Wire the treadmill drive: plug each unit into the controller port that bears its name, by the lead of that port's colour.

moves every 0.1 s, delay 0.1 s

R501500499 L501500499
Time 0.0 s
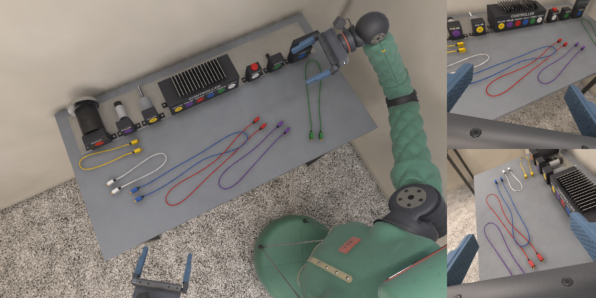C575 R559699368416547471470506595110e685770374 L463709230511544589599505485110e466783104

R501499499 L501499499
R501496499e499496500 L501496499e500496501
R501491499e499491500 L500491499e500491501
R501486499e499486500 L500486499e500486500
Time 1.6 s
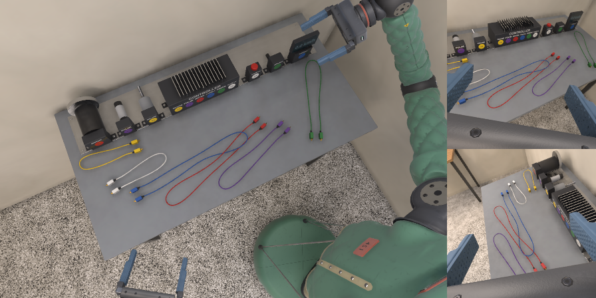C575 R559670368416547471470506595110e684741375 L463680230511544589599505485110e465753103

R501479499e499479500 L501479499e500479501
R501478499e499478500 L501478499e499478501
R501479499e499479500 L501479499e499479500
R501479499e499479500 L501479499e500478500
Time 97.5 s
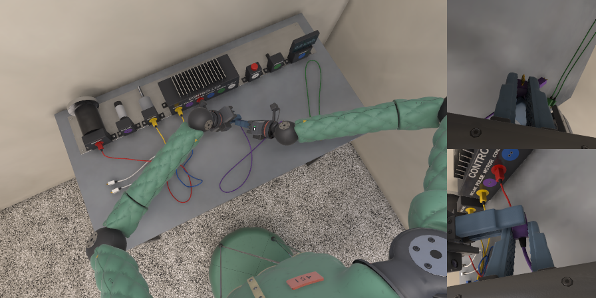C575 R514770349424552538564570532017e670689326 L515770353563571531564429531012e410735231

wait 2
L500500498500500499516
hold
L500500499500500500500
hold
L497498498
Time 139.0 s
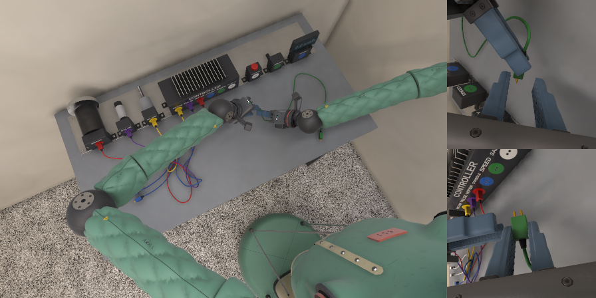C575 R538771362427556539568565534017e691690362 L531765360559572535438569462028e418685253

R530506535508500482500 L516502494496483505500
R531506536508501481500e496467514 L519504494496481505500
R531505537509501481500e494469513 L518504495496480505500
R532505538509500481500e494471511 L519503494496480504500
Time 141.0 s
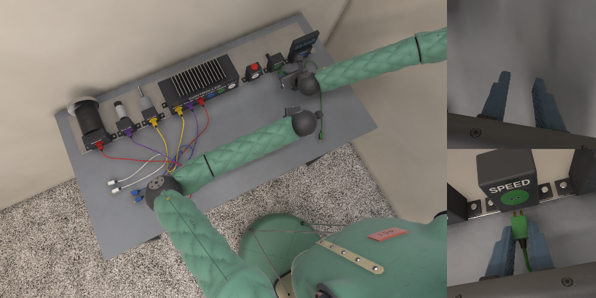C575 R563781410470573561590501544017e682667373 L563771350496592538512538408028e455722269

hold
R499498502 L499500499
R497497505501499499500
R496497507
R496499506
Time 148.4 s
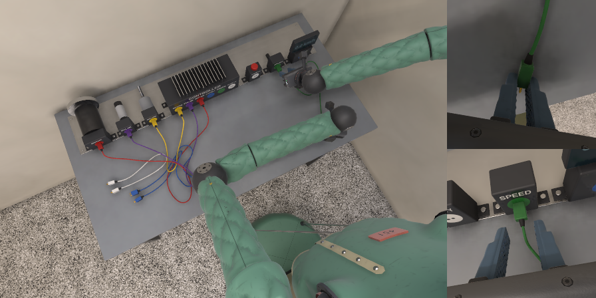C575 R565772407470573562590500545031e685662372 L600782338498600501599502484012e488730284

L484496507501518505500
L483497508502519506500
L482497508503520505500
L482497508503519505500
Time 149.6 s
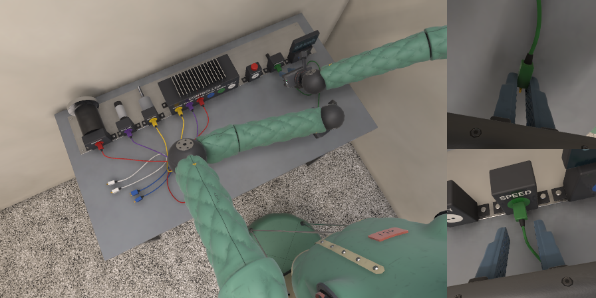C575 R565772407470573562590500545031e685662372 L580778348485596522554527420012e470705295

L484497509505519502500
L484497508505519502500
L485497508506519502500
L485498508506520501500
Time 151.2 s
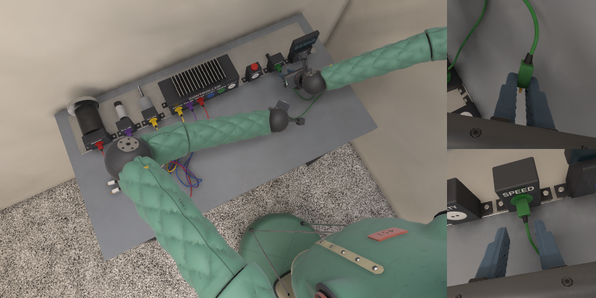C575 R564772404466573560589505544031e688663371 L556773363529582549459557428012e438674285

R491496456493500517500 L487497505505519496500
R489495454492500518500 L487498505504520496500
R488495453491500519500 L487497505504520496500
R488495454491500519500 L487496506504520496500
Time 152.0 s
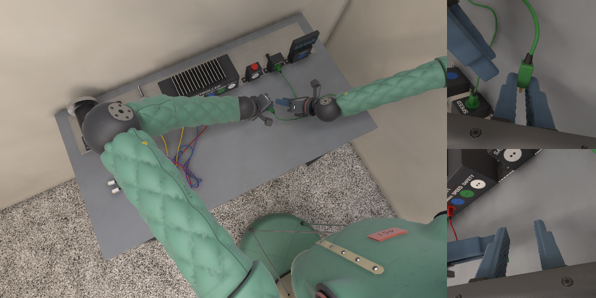C575 R556768367433560544574556536031e705680358 L546771367561572534438570464012e447637298

R492495468495500513500 L496500498
R494497478497499508500
R497499489499499504500
L500500499
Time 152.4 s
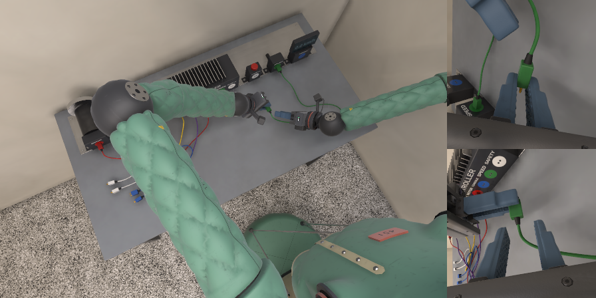C575 R554766356424552539564570531031e709687353 L545771367564571531437571468012e450633300

R500500499
hold
R499500500
R495502503
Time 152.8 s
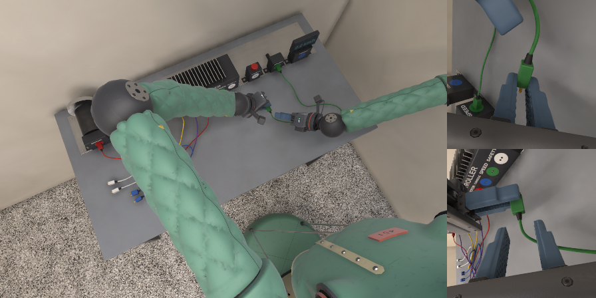C575 R554766356424552539564571531031e709687353 L545771368564571531437571468012e450633300

R490504507500501500500
R485507511
R483508513 L500500499500501500500
R484507512
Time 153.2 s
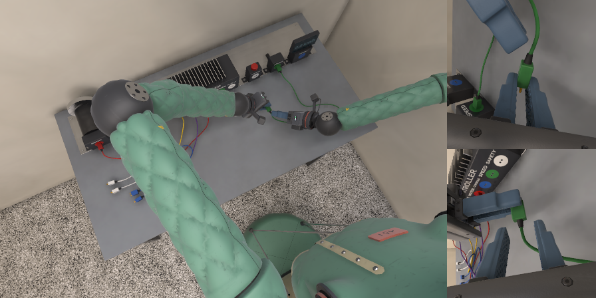C575 R550768359424552539564571531031e704689355 L545771368564571531437571468012e450633301

R488506510
R493504505
R497501500
hold
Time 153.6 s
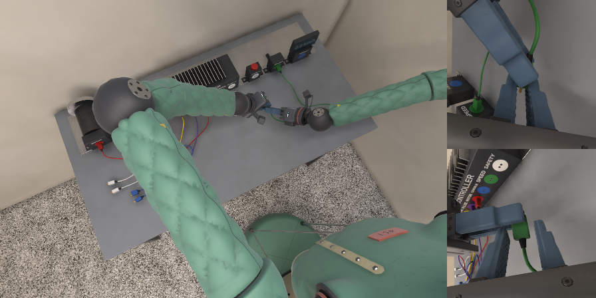C575 R545770363424552539564571531031e700690357 L545771368564571530437570468012e451633301

R500500499500500500469
hold
hold
hold
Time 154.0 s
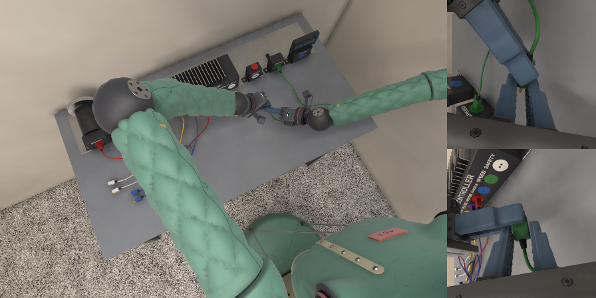C575 R545770363424552539564571531017e700690357 L545771368564571530437570468012e451633301

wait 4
L499500498501500500516
hold
hold
L500500499
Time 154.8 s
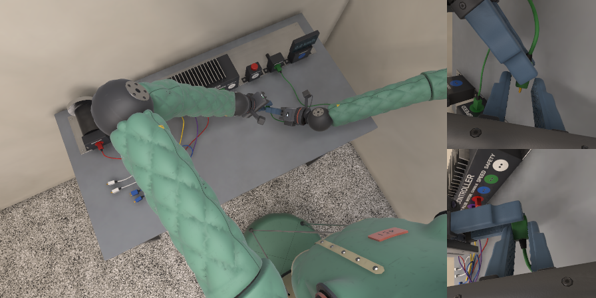C575 R545770363424552539564571531017e700690357 L545770368564571530436571469028e450633300

L498498498
L493493496
R495500499501500498500 L484489491499498501500
R488502501503500494500e478495515 L473486485499495502500
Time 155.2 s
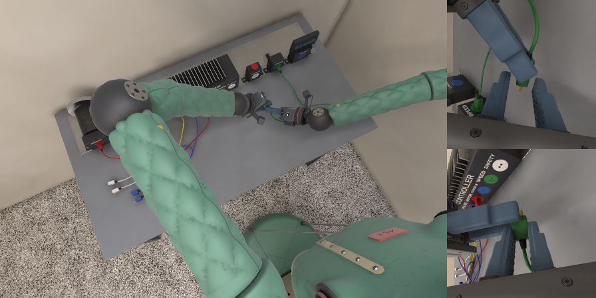C575 R545770363424552539564571531017e700690357 L543769367564571531436571469028e448630299

R478504503505500489500e462491525 L462489479498492503500
R470504505507500485500 L453496474497488505500
R466505506508500482500 L449502471496485507500
R465505506508500481500 L448506468495483507500e448520447
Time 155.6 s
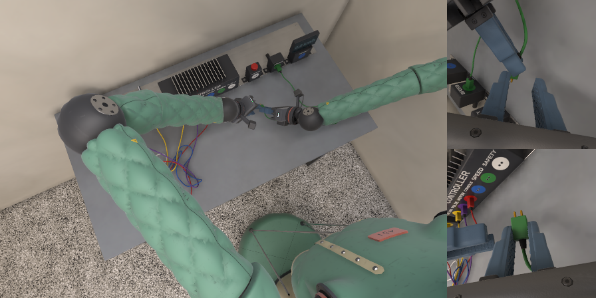C575 R536772365433560544574557536017e681687367 L527765358555576536438565457028e429632281

R465505506508500481500 L449505468495483507500e453522445
R465505507509500481500 L448505468495483507500e454530438
R465506507509500481500 L448506468494483506500e456538431
R465504507509500481500 L448506468493483505500e462540429
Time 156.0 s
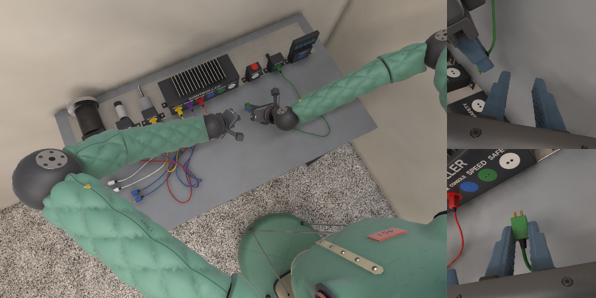C575 R522774367449569552585531542017e654683375 L507768345538583541444556438028e411644255

R466505508508500482500 L447505467493483505500e470530434
R469507510507500484500 L447506467493483505500
R474509515505501488500 L449504467493483505500
R481512520503501493500 L450505468492483505500
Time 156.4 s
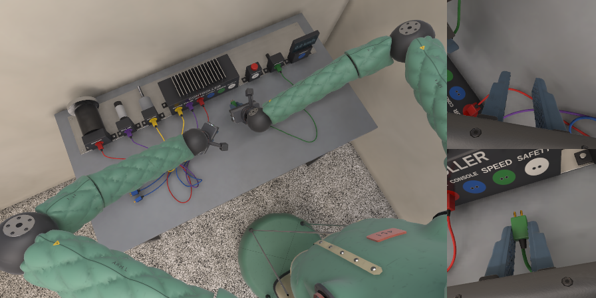C575 R508777371466573560589505544017e629680377 L485769331522589539458545421028e401652230

R487511520502500497500 L450505468492483504500e488506455
R492508516 L450505468492483504500e489505455
R496504510 L449505465492482503500e492501459
R499502505 L450504467492483503500
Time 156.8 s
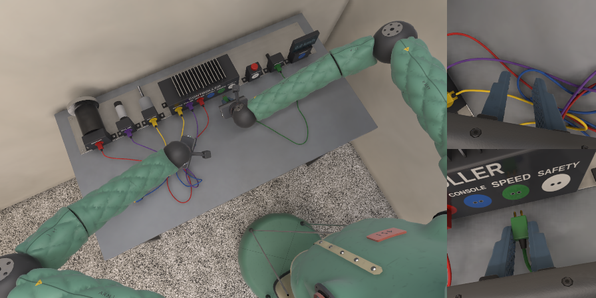C575 R502781378470573562590499544017e624680376 L464771317509594533477534409028e397653210

L451505467491483502500
L451505467491483501500e496494469
L451504467491483501500e497494470
L451503467491483501500
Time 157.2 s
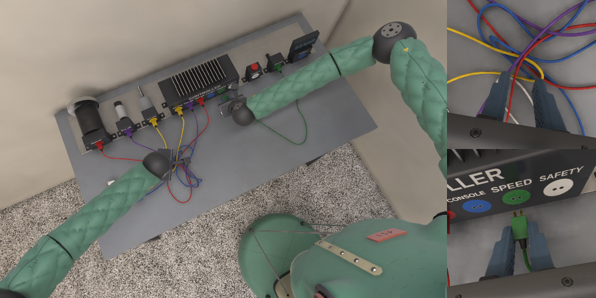C575 R501781379470573562590500544017e624681376 L444773303501598522500522402028e395650195

L451504466491483500500e499503464
L451504465491483499500e500504464
L452504466491484499500e501502472
L455503469492484499500e501499478
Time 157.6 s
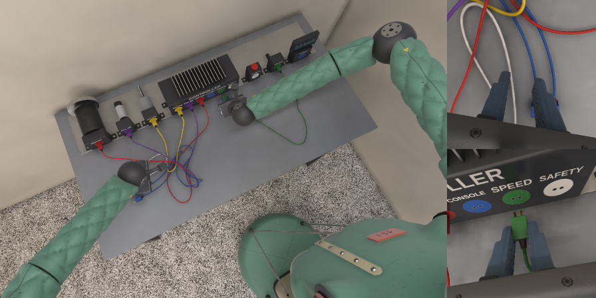C575 R501781379470573562590500544017e624681376 L424775288498600509524509403028e396651181

L462503473493486499500e501499484
L474502481495490499500e500497490
L486500489
L495500495499498500500
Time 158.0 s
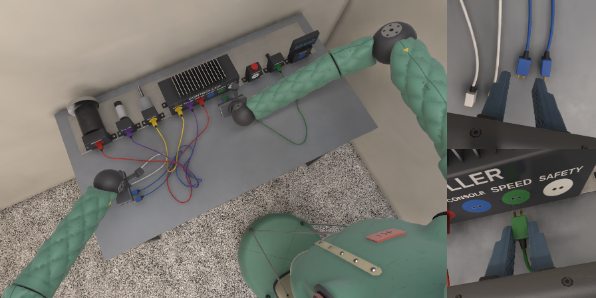C575 R501781379470573562590500544017e624681376 L410776278500600501540501408028e396650175

hold
hold
hold
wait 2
R502500500 L503499501
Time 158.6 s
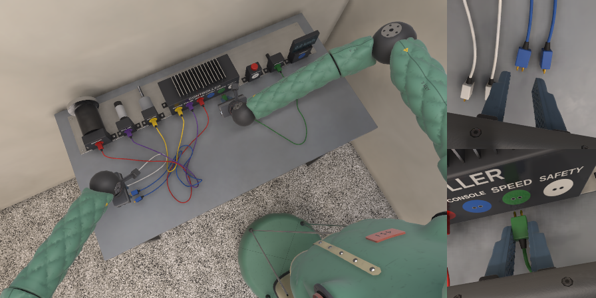C575 R501781379470573562590500544017e624681376 L409776277500600500541500409028e396650174

hold
hold
hold
R500498503499500500500
R498498507
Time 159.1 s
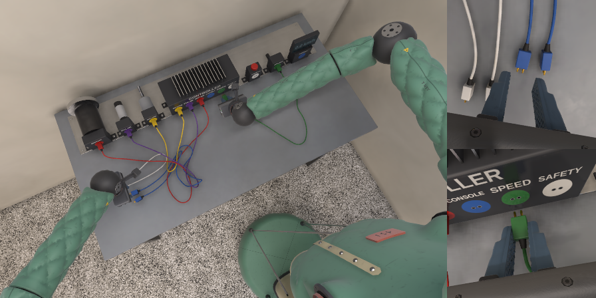C575 R502781379470573562590500544017e625681376 L409776278500600500541500409028e396650175

R498498509e494495500
R498500507
R498499507
R498501506
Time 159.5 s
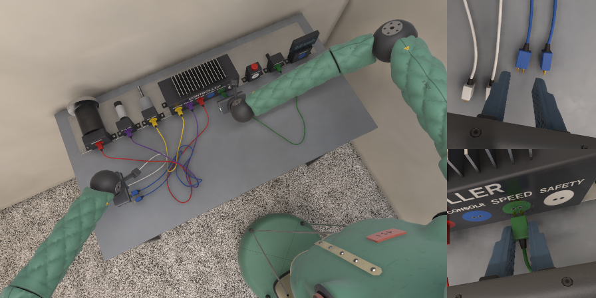C575 R500781383470573561590500544017e623679376 L409776278500600500541500409028e396649175

R497500508
R496501510
R496501512
R496501513
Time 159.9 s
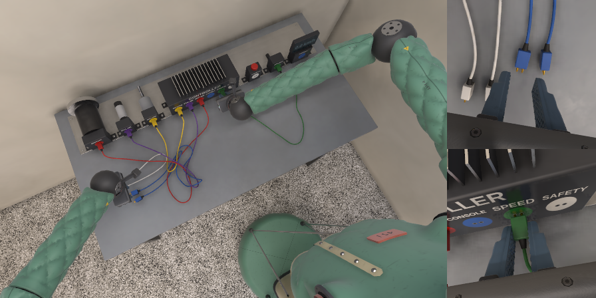C575 R499781384470574561590500544017e623679376 L409776278500600500541500409028e396649175

R496501513
R497501509
R500500504
R502500499
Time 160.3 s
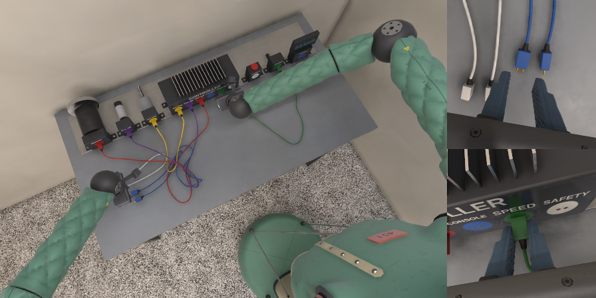C575 R499781385470574560590500544017e623679376 L409776278500600500541500409028e396650175

R502500498
hold
hold
hold
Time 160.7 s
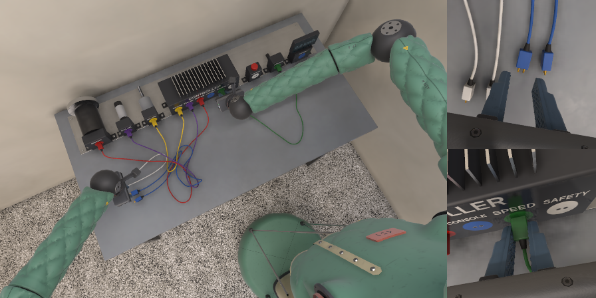C575 R499781385470573561590500544017e623679376 L409776278500600500541500409028e396649175

R502499498500500500514
hold
hold
hold
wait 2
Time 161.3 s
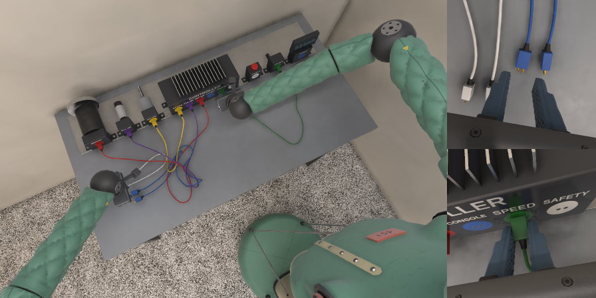C575 R499781385470573561590500544025e623679376 L409776278500600500541500409028e396649175

hold
hold
R501500499500500500517 L500499499
R503495495 L492494495
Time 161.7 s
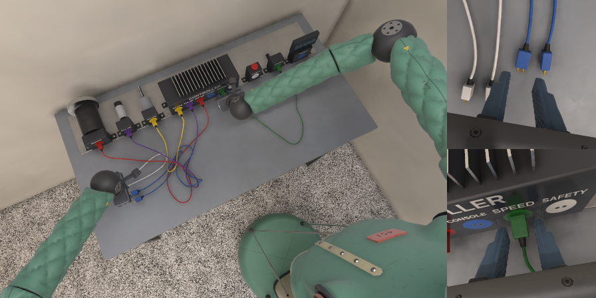C575 R499780384470573561590500544041e623679376 L409776278500600500541500409028e396649175

R505488489 L482488491
R504480481501499500500 L471480486
R499476473501496500500 L465476483
R486476467500491500500 L466478483
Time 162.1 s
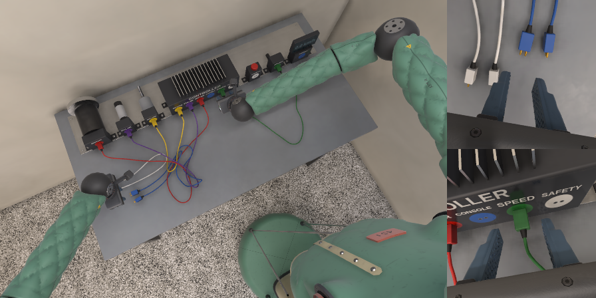C575 R500775379469573561589500545048e624676377 L400770274500600500541500409028e398647165

R474478462500487500500e481486502 L474484487
R465480459500484501500 L487491494
R461481458500482501500 L496497498
R460483456500481500500
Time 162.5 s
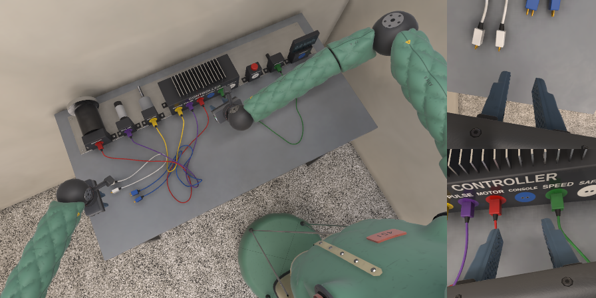C575 R490766363458573554579500561048e616671377 L391765269500600500541500409028e399647160

R459484456501482500500
R460489456501482501500
R459495455500481501500
R459499455500481501500e461494491
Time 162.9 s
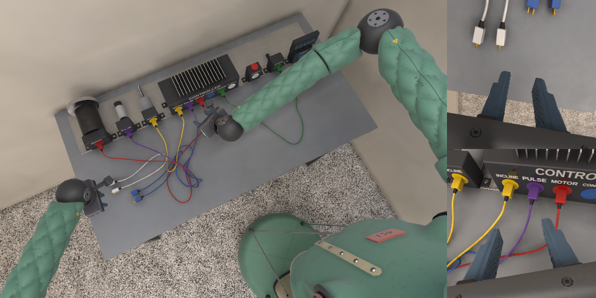C575 R473760345445572542560499580048e602668375 L391765269500600500541500409028e399647160

R460501455500481501500e460495489
R459501453500480501500e459497487
R460502455500481500500
R460502454500481500500
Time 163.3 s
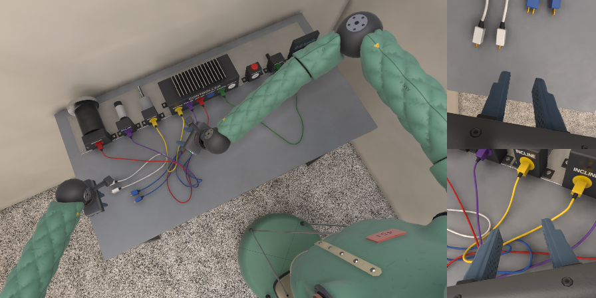C575 R456761326435572526536499593048e586666370 L391765269500600500541500409028e399647160

R460502453500481501500
R461504454499481501500
R461506454499481501500
R463510456500482501500
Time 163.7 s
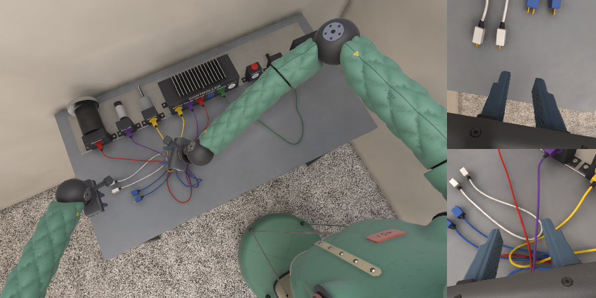C575 R439762306430571507510500599048e569664361 L391765269500600500541500409028e399647160

R464516456500482501500
R466521458500483501500
R468522462500484500500
R475519469500487500500e463501470
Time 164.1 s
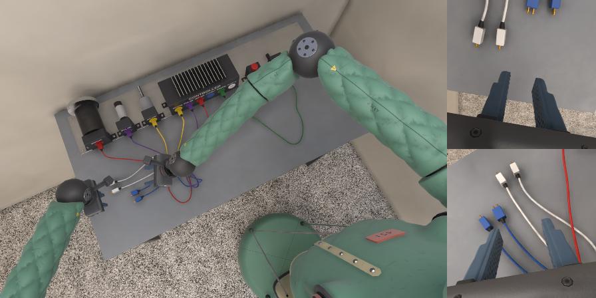C575 R425770288430571490485500599048e551663348 L391765269500600500541500409028e399647160

R483512479500491501500e477506479
R493508489e490508489
Re494503494
R501500499500500500500
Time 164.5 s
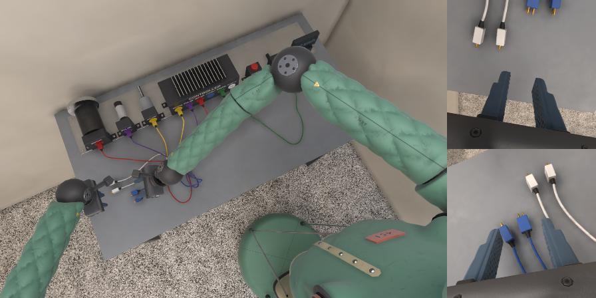C575 R418775280431570482474500597048e546665343 L391765269500600500541500409028e399646160

hold
hold
R500502500500500499480e496502496
R497506500e492503492
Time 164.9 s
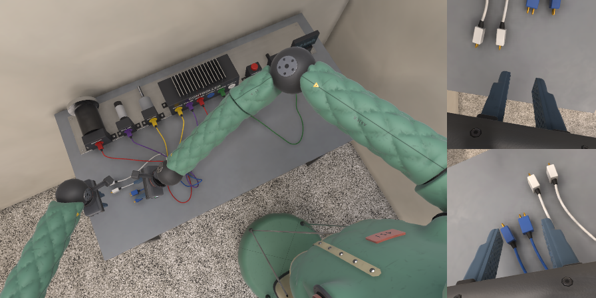C575 R418775280432571482474500597048e546665343 L391765269500600500541500409028e399647160

R494511500501499498500e488503488
R492514499501498497500e484504484
R492516499501499497500e487508485
R493516498e491513487
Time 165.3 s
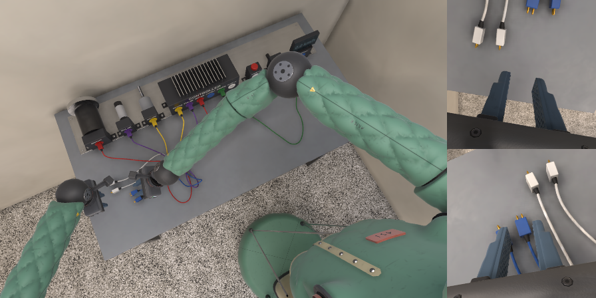C575 R415779280434573481473500596028e542667338 L391765269500600500541500409028e399646160

R495516499500500499500e496520490
R496513498e499522492
R498511498e500520493
R499508498e500515494
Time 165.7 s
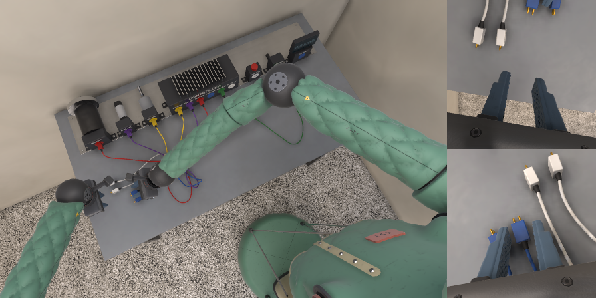C575 R412786280436574481473500596028e542676336 L391765269500600500541500409028e399647160

Re497508495
hold
R501500499
R501500499501500500472
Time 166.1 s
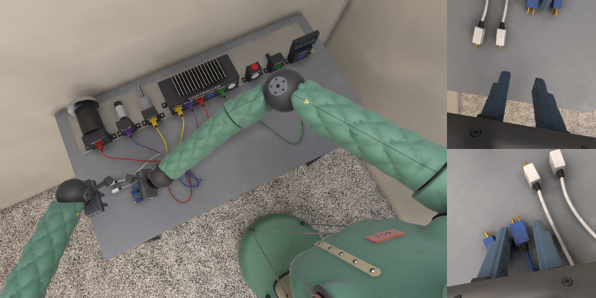C575 R412787280435574481473500596028e543678336 L391765269500600500541500409028e399647160

hold
hold
hold
hold
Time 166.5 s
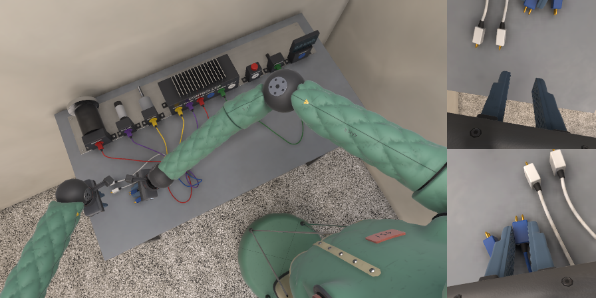C575 R411787280436574482473500596017e542678336 L391765269500600500541500409028e399647160

hold
R503495500e501500501 L501499500500504500500
R505490501e506501505 L501499500500509500500
R508482502e512499511 L502499500500514500500
R511476505e513495514 L502500499500518500500
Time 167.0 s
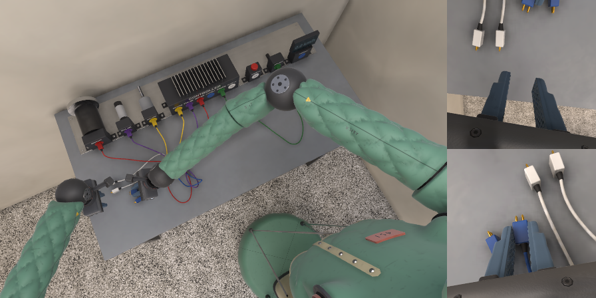C575 R413783280436574482473499596017e546678339 L391765269500600500530500405028e399646160

R516474507499504500500e519497518 L501500499500520500500
R522474512499509500500e525503521 L501499499500520501500
R529478517500514500500 L501499500500520501500
R533481521500517501500 L502500500500520500500
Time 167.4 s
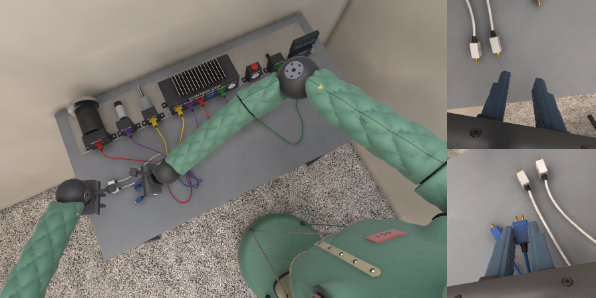C575 R421773285434574489484500599017e557679348 L391765269499600500502500400028e399646160

R536482523500519501500 L501500500500521500500
R537482524500520500500 L501500499500520500500
R538482524500520500500 L501499499500520500500
R538483523500520500500 L501500499500519500500
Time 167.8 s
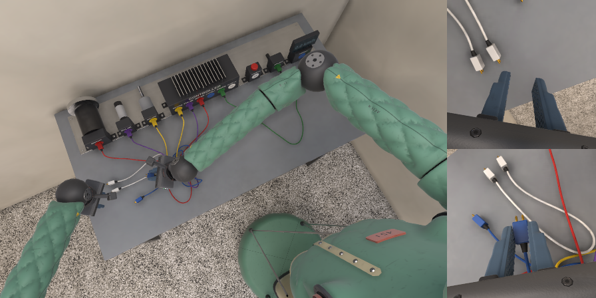C575 R435765296433574507511500599017e572685357 L391765269500600500473500404028e399647160

R539486524500520500500e531512511 L501500500500516500500
R540488527501520500500e530511510 L501500500500512500500
R540494530501518500500 L502499500500507500500
R542499533500518500500
